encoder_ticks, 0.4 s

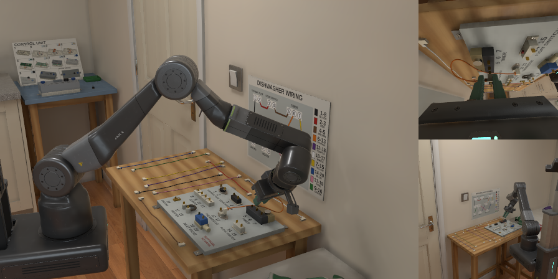R joints 18 58 54 35 94 -130, 619 -98 80, -17 66 -73, -96 -27 -2, 17. Torso joints 462. Base. Camera 215 -1306 723, 19 92 -34, 98 -21 -1
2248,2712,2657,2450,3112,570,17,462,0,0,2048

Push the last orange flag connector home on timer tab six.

2246,2711,2661,2448,3107,571,0,462,0,0,2048
